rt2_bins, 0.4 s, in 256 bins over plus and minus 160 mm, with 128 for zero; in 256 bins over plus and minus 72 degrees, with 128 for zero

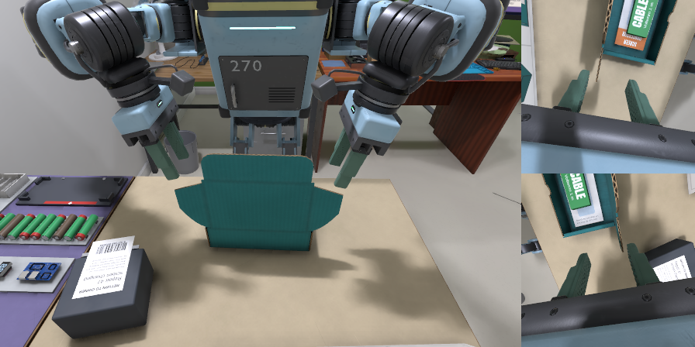R 567 -142 1016, 1 25 -97, 100 -2 0, 51. L 579 142 1014, -1 -23 -97, -100 3 0, 50. Base. Camera 949 25 1293, -79 -4 -62, -4 100 -1

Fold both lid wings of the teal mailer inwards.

0 132 130 128 128 128 128 140 131 127 128 128 128 128 139 128 128 128
